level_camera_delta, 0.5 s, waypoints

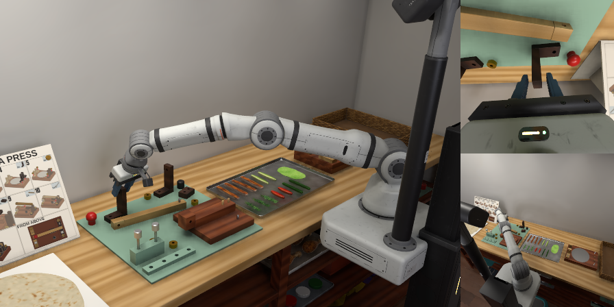R -325 787 1489, -37 87 33, -66 0 -75, 38. Base. Camera 890, 2 40 92, 100 -4 0

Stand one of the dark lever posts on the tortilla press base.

R500506500501500500462 B500500500
